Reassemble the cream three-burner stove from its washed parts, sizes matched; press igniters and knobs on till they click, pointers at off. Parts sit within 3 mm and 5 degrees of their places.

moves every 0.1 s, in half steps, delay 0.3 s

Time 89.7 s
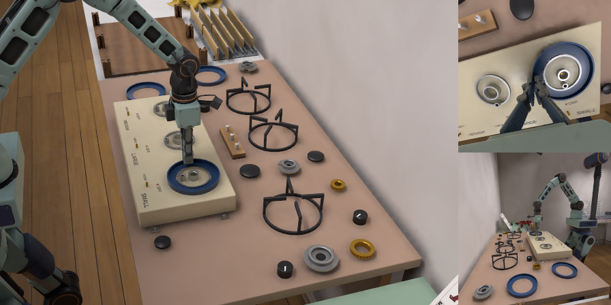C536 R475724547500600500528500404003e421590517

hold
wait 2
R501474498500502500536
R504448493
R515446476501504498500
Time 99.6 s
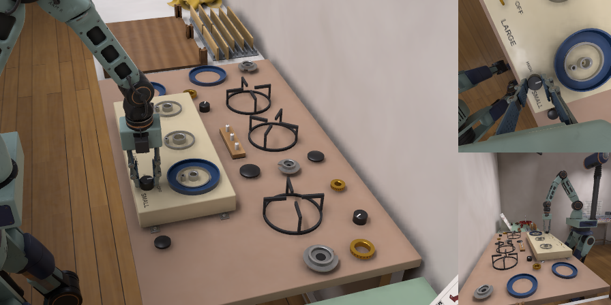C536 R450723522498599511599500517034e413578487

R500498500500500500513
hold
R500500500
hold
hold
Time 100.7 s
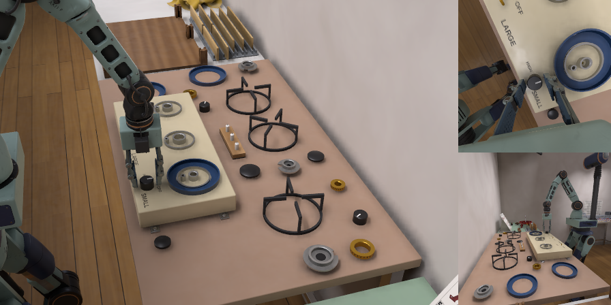C536 R450722522498599511599500517047e412578487

R500442500
R500466500
hold
hold
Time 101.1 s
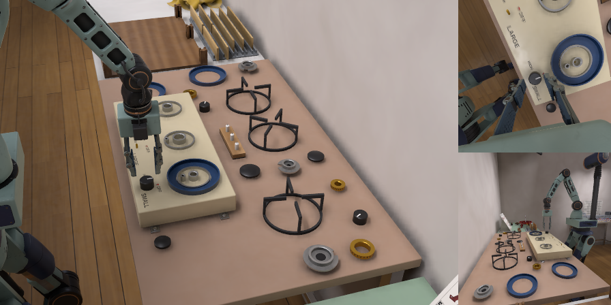C536 R450712522499599511599499517047e405574486

R500500500
hold
B504500500
B514499500
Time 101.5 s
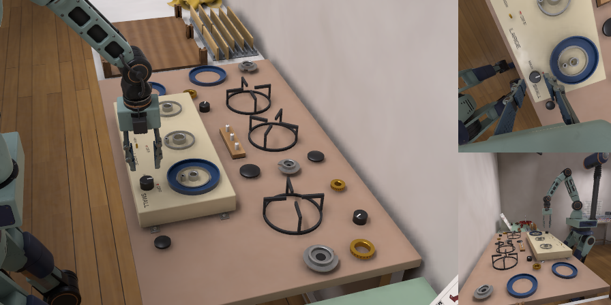C536 R450709522498599511599500517047e401573485

B529497500
B543495500
B552494500
B556494500
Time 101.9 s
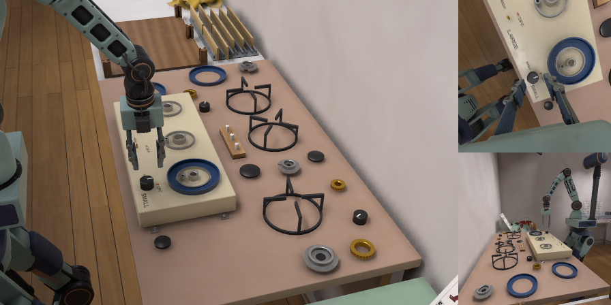C536 R454709523499599511599499517047e403572486

B556494501
B551495501
B541496500
B527497500
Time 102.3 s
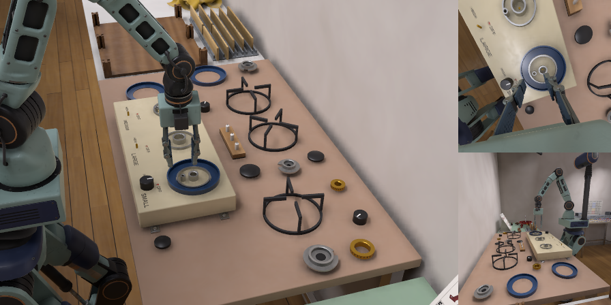C536 R477709526499599511599500517047e424572489

B512499500
hold
hold
hold
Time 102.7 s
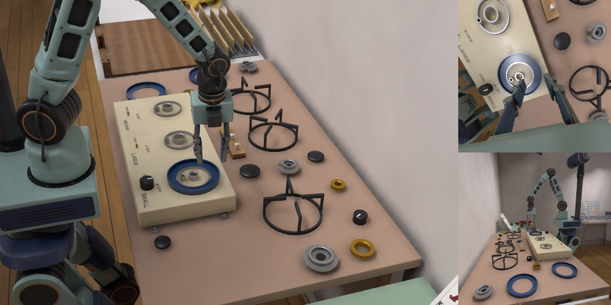C536 R493709529498599511599500517047e443573492

hold
hold
R531502492500510500504
R564506485502524501500
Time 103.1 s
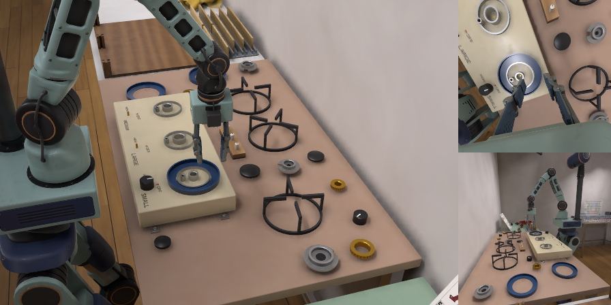C536 R492709529498599511599500517047e443572493

R595510480503540500500
R613510474504552498500
R619510474504560498500
R623512472504568498500
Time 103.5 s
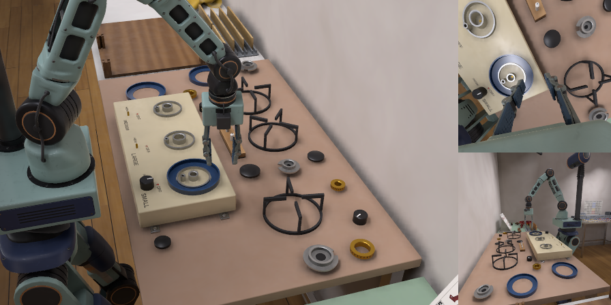C536 R501710527499599511600500504051e447574492

R624512471503572497500
R624510471504574495500
R626510472502578494500
R624512471502578494500
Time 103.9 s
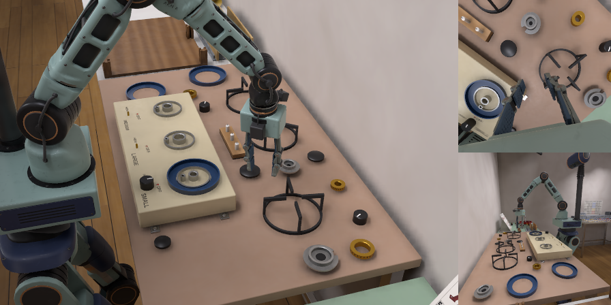C536 R528712521505599513591501458051e461582491

R626514472502576494500
R623518472501572493500
R619524474501566493500
R608530477501558493500
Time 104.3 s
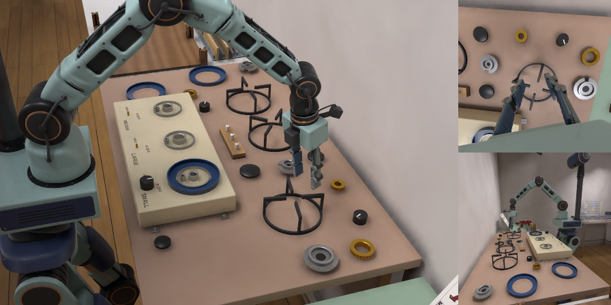C536 R555715515513599509553501415051e473593496

R589536480500546494500
R569542486500534494500
R542542492498522496500
R521540497500514497500
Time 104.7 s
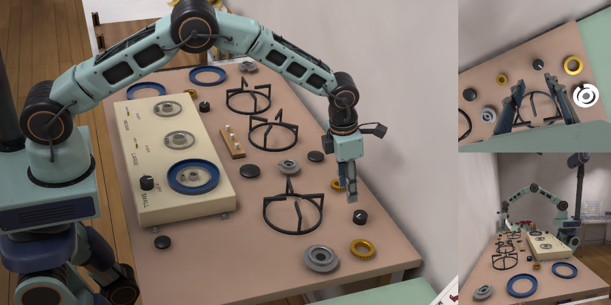C536 R579721509519598502509500400051e486610502

R508524499500508497500
hold
hold
R499500502
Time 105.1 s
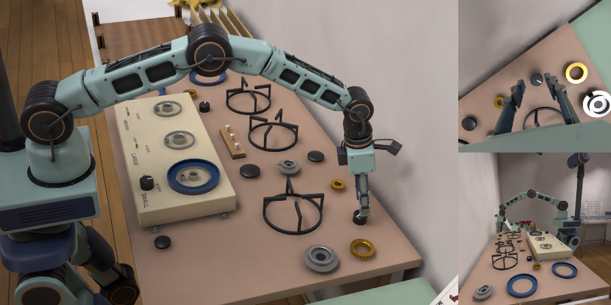C536 R587729507520598499495500400051e492624504

hold
R500502500
R500510497
R498522496
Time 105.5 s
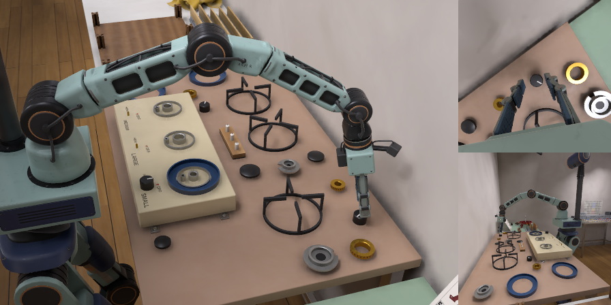C536 R587730507521598498493500400051e492624504

R498528496
R500528497
R500526500
R500520500
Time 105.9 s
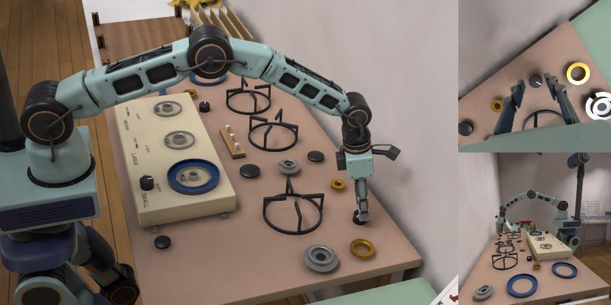C536 R587733507521598498493500400051e493626504

hold
R500502500
R500500500500500500460
R500500500500500500460
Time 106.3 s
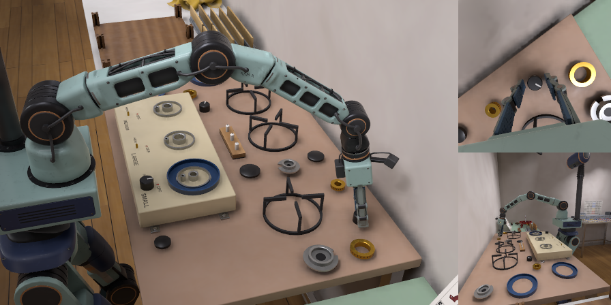C536 R587738506521598498493500400051e494629504

R500500500500500500460
R500500500500500500460
hold
hold
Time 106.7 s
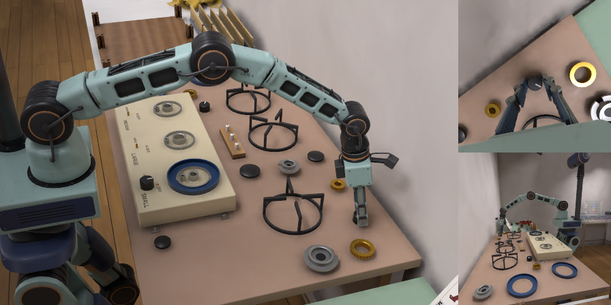C536 R587738506521598498493500400034e494629504

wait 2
R496468502500492500500
R490436505500484500500
R472418510500476500500
R452422519500470500500
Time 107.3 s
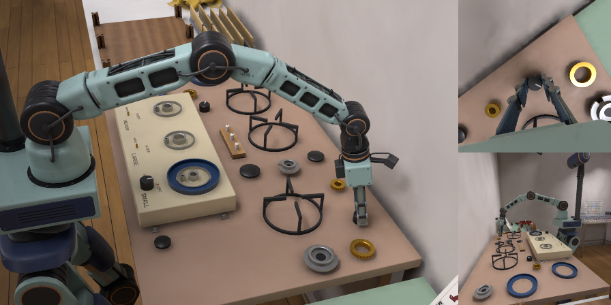C536 R587738506521598498493500400034e494629504

R425434530502462501500
R405446539500456503500
R391462545499448502500
R383476549499444502500
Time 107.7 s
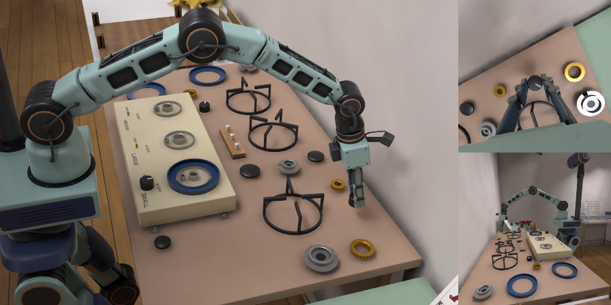C536 R581723509522598502510500401034e488613502

R377488549499440504500
R376494551499436504500
R379498550500436503500
R376500551500434503500
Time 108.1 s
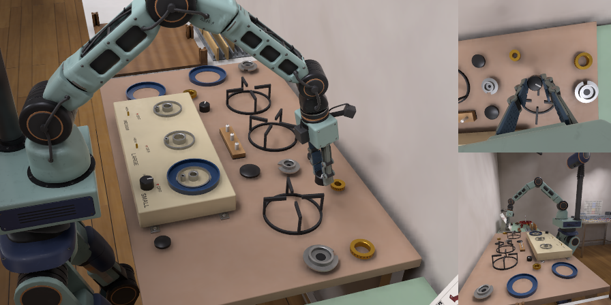C536 R558714518520597509546499411034e473593499

R376500551500432503500
R376500551500430503500
R376500551499430504500
R376500551500430503500
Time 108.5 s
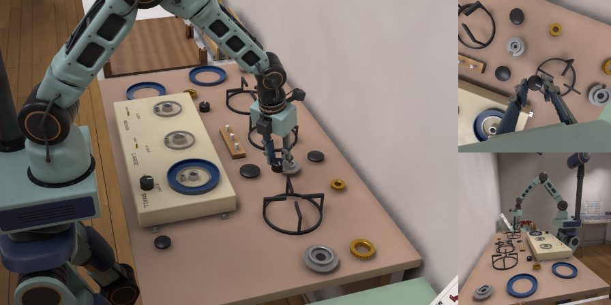C536 R531712529513598517582499443034e462583495

R377500552500432503500
R379498550500434503500
R379498550500434503500
R380500549500436503500
